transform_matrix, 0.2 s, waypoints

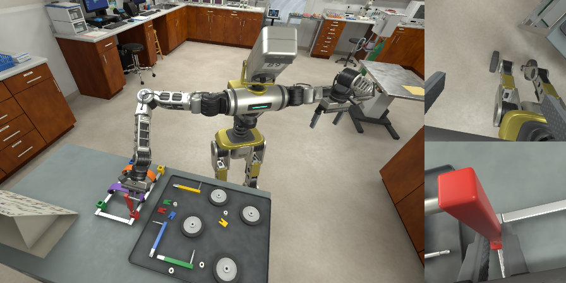R 300 -619 91, 56 -33 -76, -50 -87 1, 15. L 268 241 387, 0 0 -100, 0 -100 0, 110. Base. Camera 802 -430 883, -71 22 -67, 25 97 5
right matrix: 0.663 -0.498 0.559 0.300 -0.377 -0.867 -0.326 -0.619 0.647 0.005 -0.762 0.091; gripper: 0.015
left matrix: 1.000 0.002 0.000 0.268 0.002 -1.000 -0.001 0.241 0.000 0.001 -1.000 0.387; gripper: 0.110
base: 0.000 0.000 0.000

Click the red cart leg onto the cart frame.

right matrix: 0.668 -0.492 0.558 0.300 -0.375 -0.870 -0.319 -0.619 0.642 0.004 -0.766 0.083; gripper: 0.000
left matrix: 1.000 0.002 0.000 0.267 0.002 -1.000 -0.001 0.241 0.000 0.001 -1.000 0.387
